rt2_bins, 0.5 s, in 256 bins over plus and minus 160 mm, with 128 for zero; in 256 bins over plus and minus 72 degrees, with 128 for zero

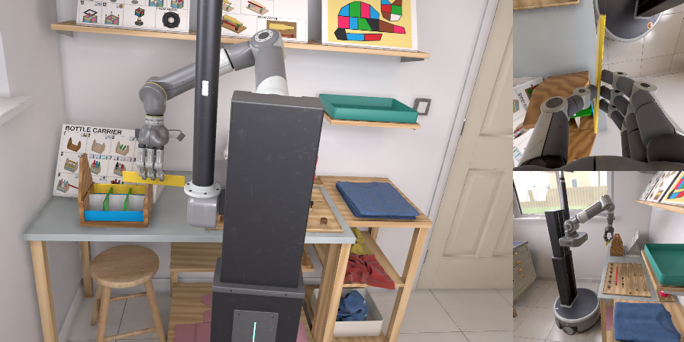R 342 375 230, -11 0 -99, -99 5 11, 0, tips 0 -13 175, 30 10 178, 0 10 178, -30 9 178. Base. Camera -971 51 814, 92 -2 -38, 1 -100 9

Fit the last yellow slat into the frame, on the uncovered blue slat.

0 135 222 118 129 127 141 255 128 128 128 128 128 128 128 128 128 128 128 128 128 128 128
